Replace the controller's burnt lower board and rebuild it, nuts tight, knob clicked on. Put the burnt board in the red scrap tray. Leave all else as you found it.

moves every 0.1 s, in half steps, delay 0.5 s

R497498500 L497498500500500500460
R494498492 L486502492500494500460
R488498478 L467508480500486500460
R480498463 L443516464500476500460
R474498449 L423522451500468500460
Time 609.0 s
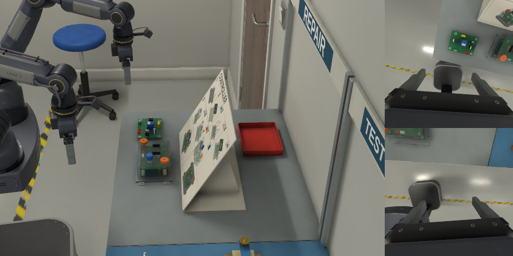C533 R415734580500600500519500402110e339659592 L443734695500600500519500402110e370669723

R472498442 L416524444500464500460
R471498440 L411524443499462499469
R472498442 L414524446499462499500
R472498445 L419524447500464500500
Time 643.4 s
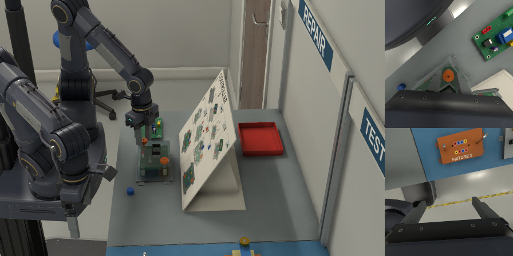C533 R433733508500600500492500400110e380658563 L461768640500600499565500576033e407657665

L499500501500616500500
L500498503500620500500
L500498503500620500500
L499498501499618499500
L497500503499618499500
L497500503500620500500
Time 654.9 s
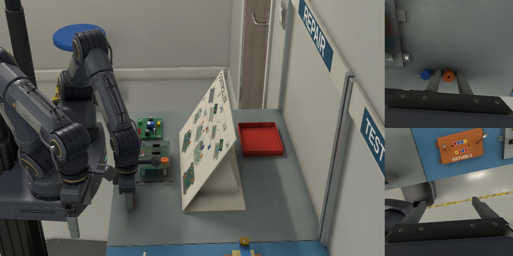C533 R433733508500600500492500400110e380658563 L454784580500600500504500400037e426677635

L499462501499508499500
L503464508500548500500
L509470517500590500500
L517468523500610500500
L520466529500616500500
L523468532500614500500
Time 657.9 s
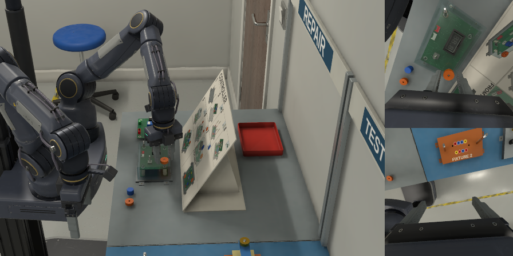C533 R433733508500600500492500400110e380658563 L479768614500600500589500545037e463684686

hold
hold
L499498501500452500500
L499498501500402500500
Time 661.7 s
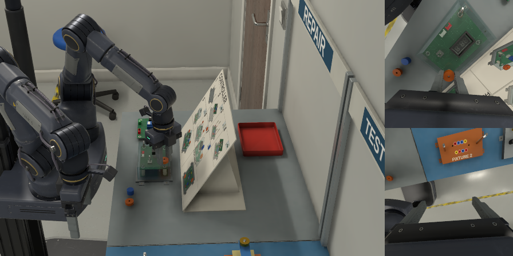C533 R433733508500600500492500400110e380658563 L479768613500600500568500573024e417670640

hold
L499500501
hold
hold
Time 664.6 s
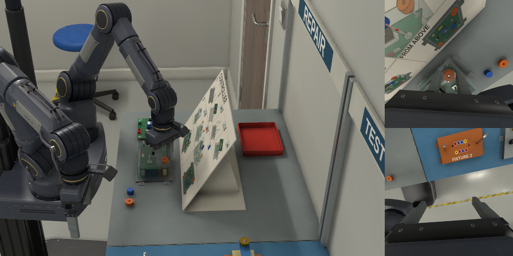C533 R433733508500600500492500400110e380658563 L479769613500600500414500449033e442668669

L499500501500618500500
L499498501501620499500
L499498501500618500500
L499498501500618500500
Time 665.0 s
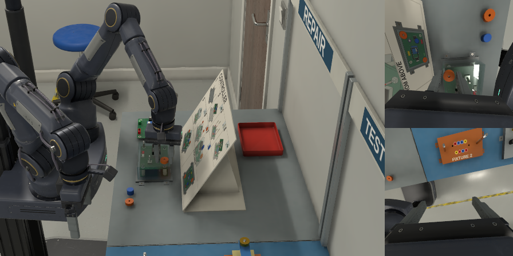C533 R433733508500600500492500400110e380658563 L479768613500600500406500533033e447670674

L500500503499616499500
L497500503499616499500
L497500503500618500500
L499498501500610500500
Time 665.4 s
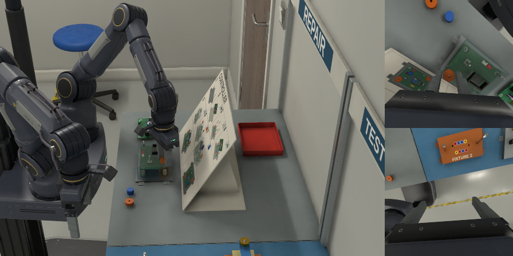C533 R433733508500600500492500400110e380658563 L479768613500600500477500597033e453674678

L499498501500584500500
L499498501500554500482
L499500501500526500500
L499500501
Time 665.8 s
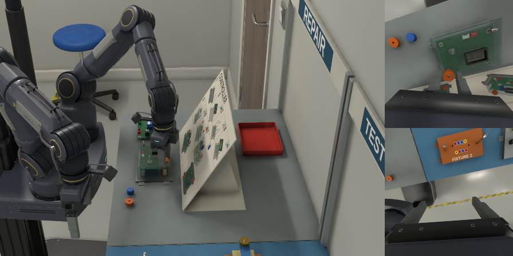C533 R433733508500600500492500400110e380658563 L479768614500600500551500586033e459679683

hold
hold
hold
hold
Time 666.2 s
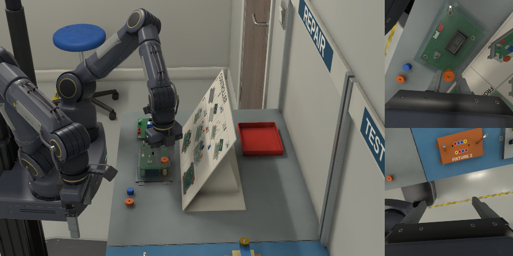C533 R433733508500600500492500400110e380658563 L479768613500600500588500547033e462682685

hold
L499498501500452500500
L497498503500402500500
L497498503500382500500
L497498503500384500500
L497498503500382500500
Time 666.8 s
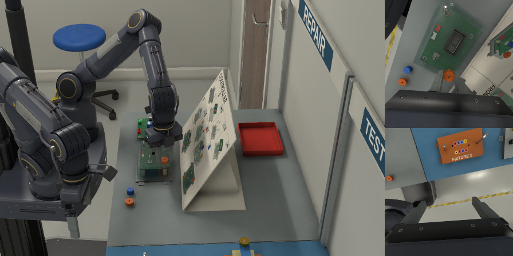C533 R433733508500600500492500400110e380658563 L479768613500600500589500546026e462682685

L497498503500382500500
L499498501500382500500
L499498501500384500500
L499498501500384500500
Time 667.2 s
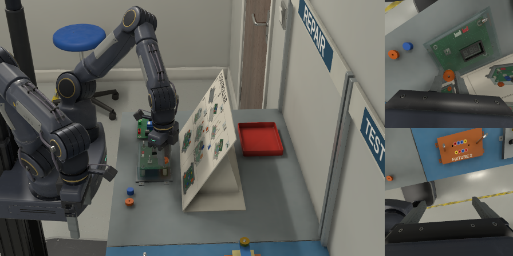C533 R433733508500600500492500400110e380658563 L479768613500600500530500595026e457677681

L497498503500380500500
L497498503500382500500
L497498503500382500500
L497498503500382500500
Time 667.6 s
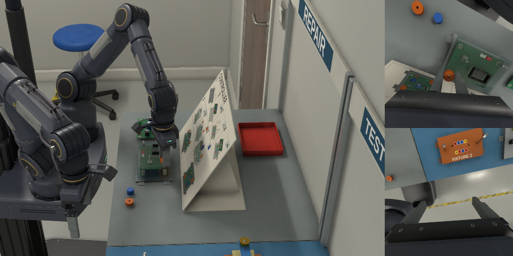C533 R433733508500600500492500400110e380658563 L479768613500600500446500584026e451673677

L497498503500380500500
L497498503500382500500
L497498503500382500500
L497498503499380501500e468492467
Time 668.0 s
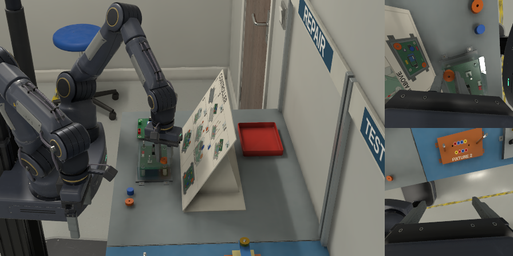C533 R433733508500600500492500400110e380658563 L479768613500600500401500512026e445669672

L497498503499382501500
L497498503500384500500
L497498503500384500500
L497498503500382500500
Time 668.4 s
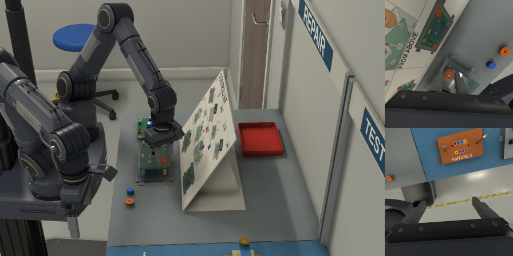C533 R433733508500600500492500400110e380658563 L479768613500600500428500431026e440667666

L497498503500382500500
L497498503500382500500
L497498503500384500500
L497500503500382500500
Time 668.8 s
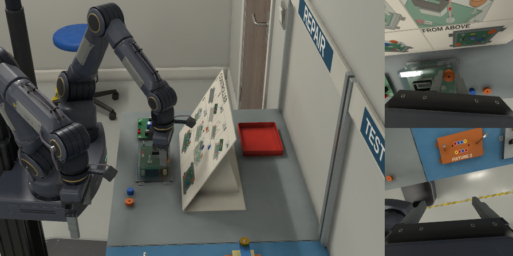C533 R433733508500600500492500400110e380658563 L479768613500600500507500400026e433666659

L497500503500380500500
L499500504500380500500
L499500504500382500500
L499500504500382500500
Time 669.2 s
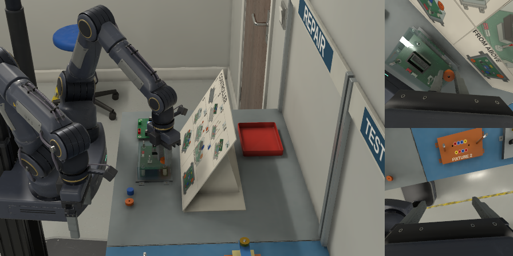C533 R433733508500600500492500400110e380658563 L479768613500600500581500442026e427666652

L497500503500386500500
L497498503500414500500
L497498503500448500510
L497498503500474500508
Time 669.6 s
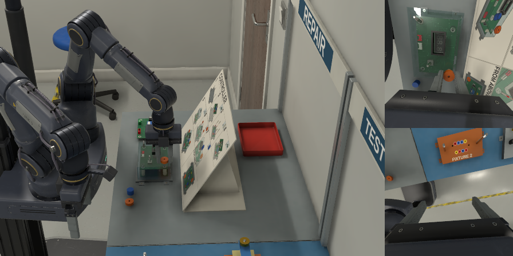C533 R433733508500600500492500400110e380658563 L479768613500600500597500526026e420668645

hold
hold
hold
hold
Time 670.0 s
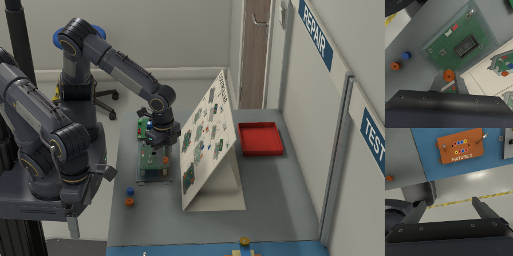C533 R433733508500600500492500400110e380658563 L479768613500600500562500579026e415671638

L500500503
hold
hold
hold
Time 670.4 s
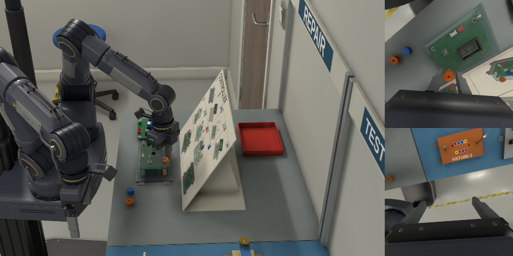C533 R433733508500600500492500400110e380658563 L479768614500600500559500581034e415671638

L499498501500548500500
L499498501500598500500
L499498501500618500500
L499498501500618500500
L499498501500616500500
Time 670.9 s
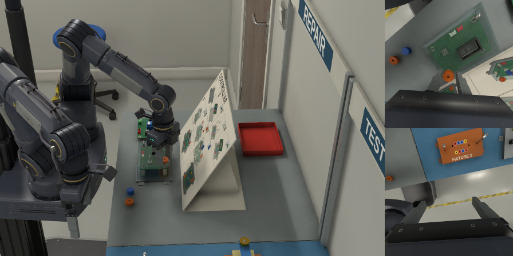C533 R433733508500600500492500400110e380658563 L479768614500600500559500581034e415671638

L499498501500620500500
L499498501500616500500
L499498501500616500500
L497500503500618500500
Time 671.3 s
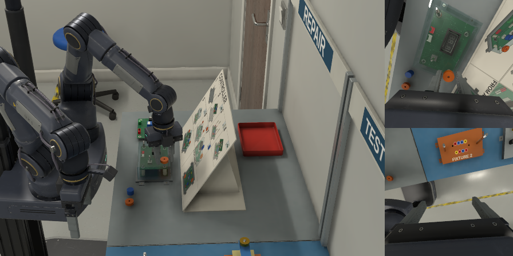C533 R433733508500600500492500400110e380658563 L479768614500600500599500516034e421668646

L497500503499618501500e527498530
L499498501500618500500
L499498501500618500500
L499498501500618500500
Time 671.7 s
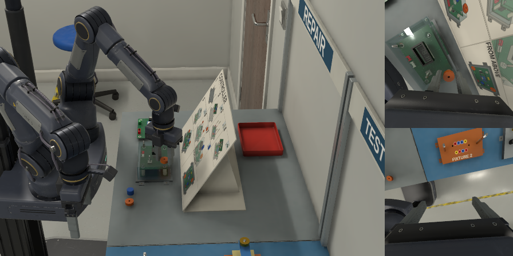C533 R433733508500600500492500400110e380658563 L480768613500600500567500426034e428666654

L497500503500616500500
L499498501500620500500
L499498501500618500500
L499498501500618500500
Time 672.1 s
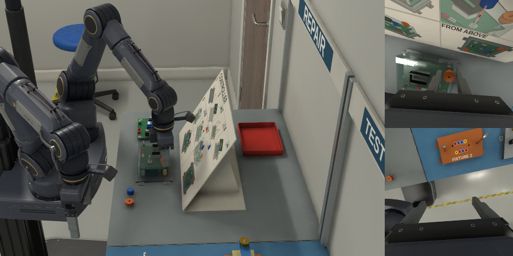C533 R433733508500600500492500400110e380658563 L479768613500600500496500400034e434666660

L497500503500616500500
L497498503500620500500
L497498503500620500500
L499498501500616500500
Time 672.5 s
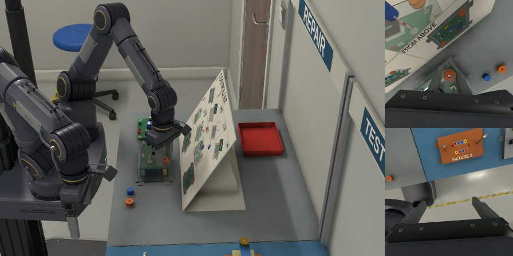C533 R433733508500600500492500400110e380658563 L480768613500600500420500440034e440667667

L499500501500616500500
L499500501499616499500
L497500503500618500500
L497500503500618500500
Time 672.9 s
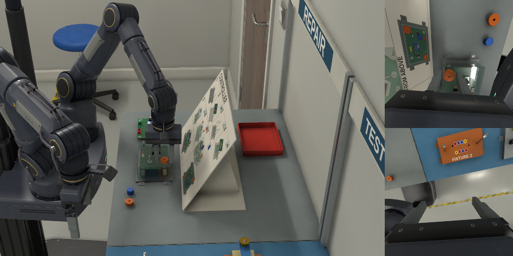C533 R433733508500600500492500400110e380658563 L479768614500600500403500523034e446670673

L499498501500616500500
L499498501500618500500
L499500501500618500500
L499500501499620499500
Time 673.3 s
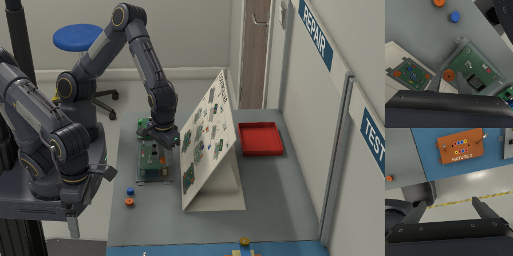C533 R433733508500600500492500400110e380658563 L479768614500600500465500594034e452673678

L499498501499612499500
L497498503500586500500
L499498501500554500481
L499500501500526500500
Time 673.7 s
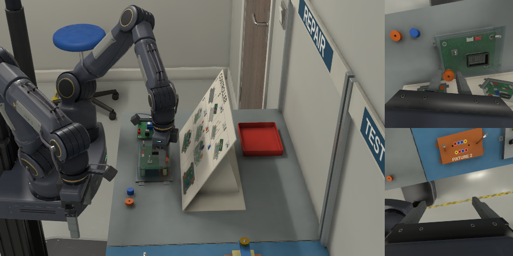C533 R433733508500600500492500400110e380658563 L479768614500600500541500591034e458678682

L499500501
hold
hold
hold
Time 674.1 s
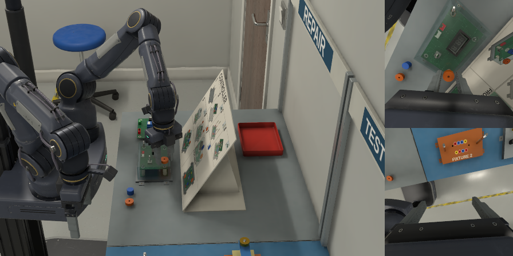C533 R433733508500600500492500400110e380658563 L479768614500600500587500549034e462682685

hold
hold
L499498501500452500500
L499498501500402500500
L499498501500382500500
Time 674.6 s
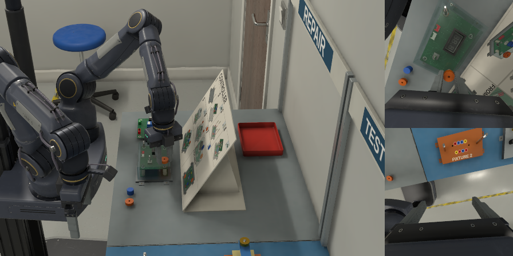C533 R433733508500600500492500400110e380658563 L479768613500600500589500546025e462682685

L499498501500382500500
L500498503500380500500
L500498503500384500500
L500498503500382500500
L500498503500382500500
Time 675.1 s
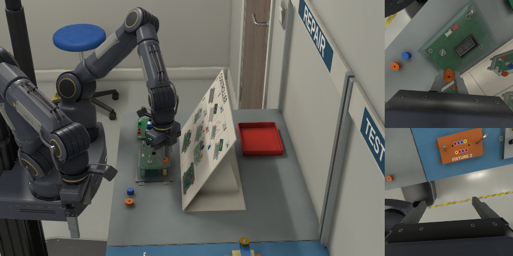C533 R433733508500600500492500400110e380658563 L479768613500600500540500592024e459679682

L500498503500380500500
L500498503500382500500
L499498504500384500500e468480473
L499498504500384500500
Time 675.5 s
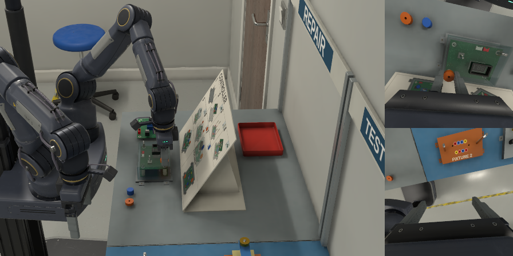C533 R433733508500600500492500400110e380658563 L479768613500600500466500594024e453674678

L499498504500382500500
L499498504500382500500
L499498504501382501500
L499498504501382501500
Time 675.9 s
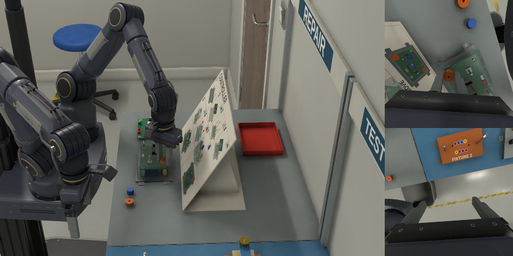C533 R433733508500600500492500400110e380658563 L479768613500600499403500523024e447670673

L497498503501384501500
L497498503501382501500
L497498503500380500500
L497498503500382500500
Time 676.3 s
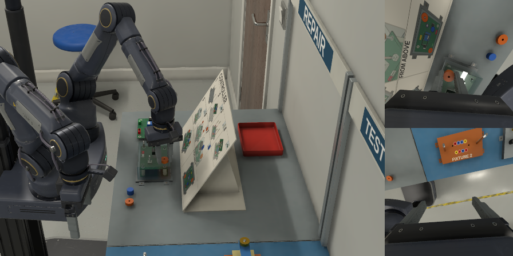C533 R433733508500600500492500400110e380658563 L479768613500600499415500448024e441667668

L497498503500382500500
L497498503500380500500
L497498503500382500500
L497498503500382500500
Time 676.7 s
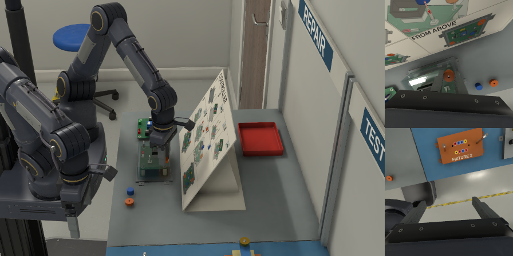C533 R433733508500600500492500400110e380658563 L479768613500600499485499401024e435666662

L497498503500382500500
L497498503500382500500
L497498503500384500500
L497498503500382500500e467516456
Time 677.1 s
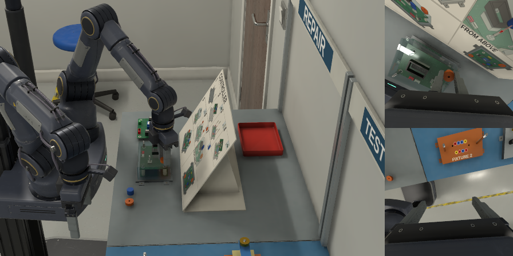C533 R433733508500600500492500400110e380658563 L479768613500600500567499425024e429666655

L499498501500384500500
L499498501500388500500
L499498501500416500500
L499498501500446500510e483514471
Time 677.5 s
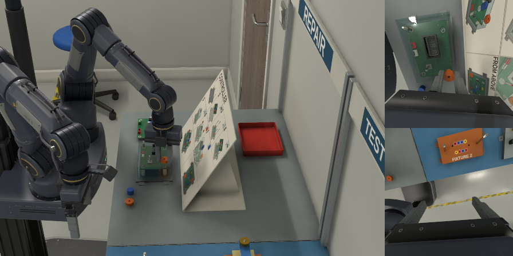C533 R433733508500600500492500400110e380658563 L479768613500600500600500505024e422667647

L500498503500474500509
hold
hold
L497500503
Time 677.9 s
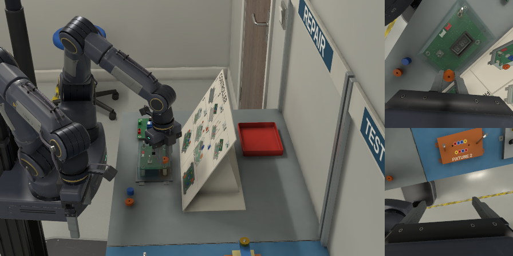C533 R433733508500600500492500400110e380658563 L479768613500600500567500574024e416671639

hold
hold
hold
hold
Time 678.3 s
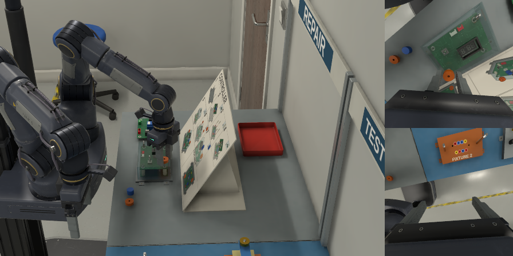C533 R433733508500600500492500400110e380658563 L479768614500600500559500581033e414672637

hold
L499498501500550500500
L499498501500598500500
L500498503500618500500
L497498503500618500500
L499498501500616500500
L499498501500616500500
L499498501499618501500
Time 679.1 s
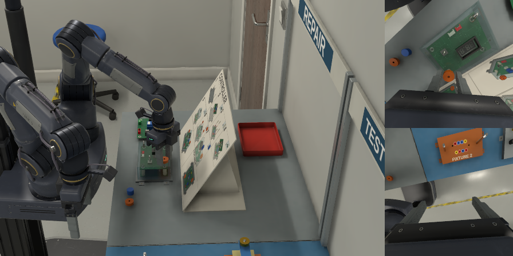C533 R433733508500600500492500400110e380658563 L479768613500600500577500564033e417670640

L499498501499618501500e527494533
L499498501499618499500
L497500500499620499500
L497498503500620500500
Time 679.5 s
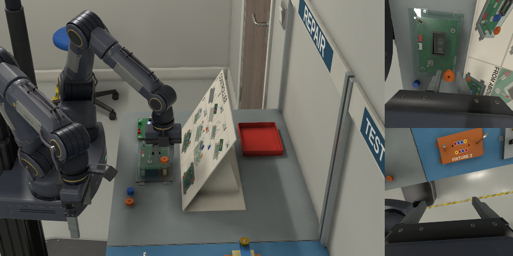C533 R433733508500600500492500400110e380658563 L479768614500600500598500482033e424667649

L499498504500616500500
L499498501500618500500
L499500501500620500500
L499500501500618500500
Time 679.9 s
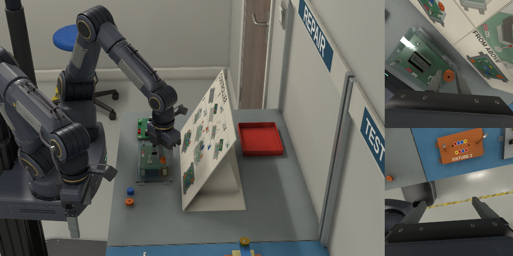C533 R433733508500600500492500400110e380658563 L479768613500600500549499413033e430666656

L497498503500616500500
L497498503499618499500
L499498501499618499500
L499498501500618500500
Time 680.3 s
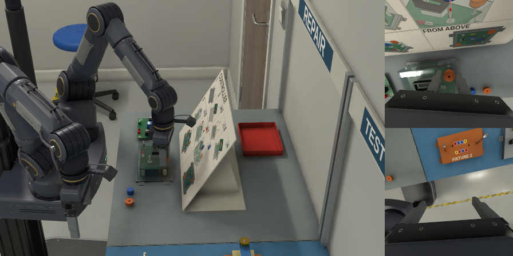C533 R433733508500600500492500400110e380658563 L479768613500600500464500407033e437666663

L499500501501618499500
L499500501501616499500
L497498503500618500500
L497498503500620500500
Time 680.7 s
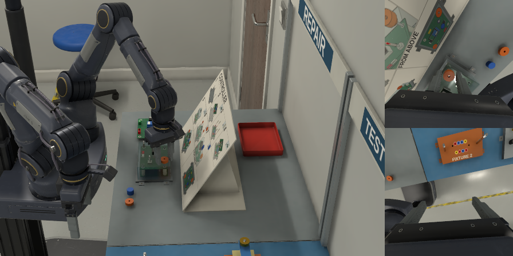C533 R433733508500600500492500400110e380658563 L479768614500600499405500468033e443668670

L497500503500616500500
L499500501500618500500
L499498501499616499500e522516517
L499498501499616499500
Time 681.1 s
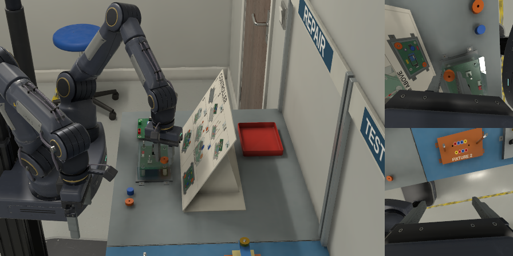C533 R433733508500600500492500400110e380658563 L479768613500600500415500553033e449671675

L499500501500618500500
L499500501500618500500
L499498501500612500500
L497498503500586500500
